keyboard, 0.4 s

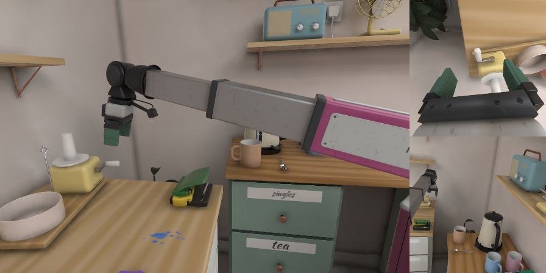R -271 176 667, -21 98 0, 1 0 -100, 94. Camera 342, -1 27 96, 100 3 0

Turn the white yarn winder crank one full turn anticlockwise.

> d3 r14
